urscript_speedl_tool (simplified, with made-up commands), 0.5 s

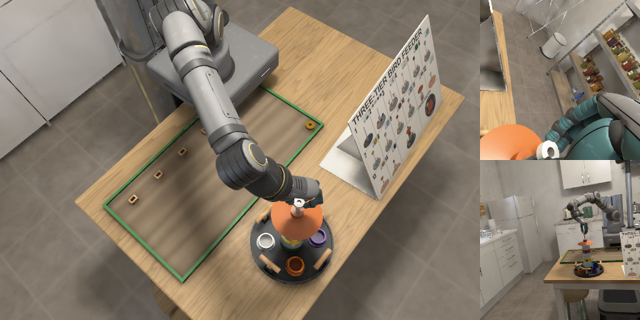R 74 707 279, 0 100 0, 100 0 -1, 16, tips 13 22 105, 20 51 106, 5 50 106. Base. Camera 1001, -6 88 47, 100 7 0

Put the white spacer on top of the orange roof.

speedl(in_tool([0.000, 0.000, 0.066, 0.00, 0.00, 0.00]), a=5)
rq_move(254)
set_thumb([0.000, 0.000, 0.000])
set_index([0.000, 0.000, 0.000])
set_middle([0.000, 0.000, 0.000])
set_base([0.000, 0.000, 0.000])
